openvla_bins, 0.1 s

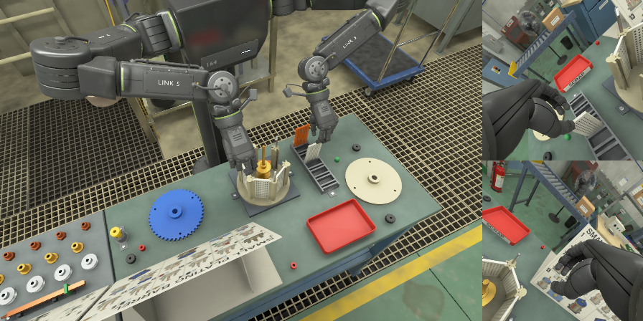R 12 10 699, 5 57 82, 40 74 -54, 17, tips 12 24 104, 20 54 105, 5 54 105, -9 34 55, -18 32 50. L 231 -73 857, 5 56 82, -40 -75 54, 17, tips 13 -24 105, 19 -54 106, 6 -54 105, -8 -34 55, -18 -33 50. Base. Camera 824, -6 -56 -82

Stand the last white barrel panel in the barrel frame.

128 128 128 128 128 128 53 128 128 128 128 128 128 128 128 128 128 128 128 128 128 128 128 130 131 128 128 128 55 128 128 128 128 128 128 128 128 128 128 128 128 128 128 128 128 128 128
